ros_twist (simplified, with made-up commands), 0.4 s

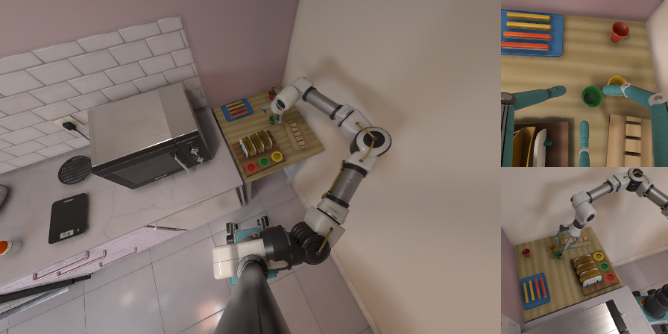R 741 -252 1019, 49 1 -87, -22 -97 -13, 65, tips 0 -39 200, 34 19 200, -34 19 199. Base. Camera 91 -17 1814, 38 -6 -92, -16 -99 0

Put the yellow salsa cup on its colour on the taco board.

twist: {linear: {x: 0.129, y: -0.147, z: -0.063}, angular: {x: 0.20, y: 0.05, z: -0.43}}
gripper: {position: 0.066}
thumb: {thumb_x: 0.000, thumb_y: 0.000, thumb_z: 0.000}
index: {index_x: 0.000, index_y: 0.000, index_z: 0.000}
middle: {middle_x: 0.000, middle_y: 0.000, middle_z: 0.000}
cmd_vel: {linear: {x: 0.000, y: 0.000}, angular: {z: 0.000}}
